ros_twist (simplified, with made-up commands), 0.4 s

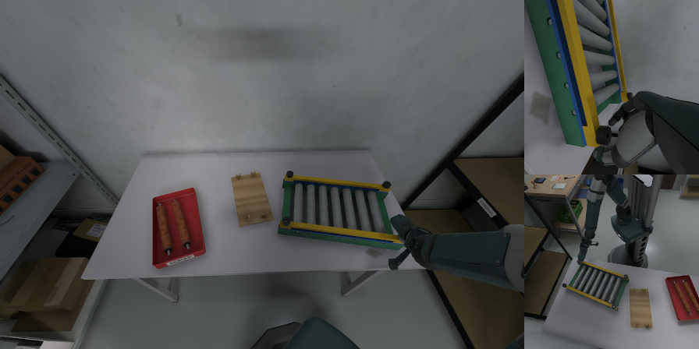R 535 134 101, 44 -33 -84, 60 80 0, 27, tips 15 18 124, 15 76 125, 6 44 74. Base. Head 48 49. Camera -8 231 742, 44 49 -75, 74 -67 0

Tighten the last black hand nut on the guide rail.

twist: {linear: {x: 0.000, y: 0.000, z: -0.003}, angular: {x: 0.00, y: 0.00, z: 0.00}}
gripper: {position: 0.019}
thumb: {thumb_x: 0.000, thumb_y: 0.014, thumb_z: 0.000}
index: {index_x: 0.000, index_y: -0.017, index_z: 0.000}
middle: {middle_x: -0.001, middle_y: 0.000, middle_z: 0.004}
cmd_vel: {linear: {x: 0.000, y: 0.000}, angular: {z: 0.000}}
head: {pan: 0.00, tilt: 0.00}
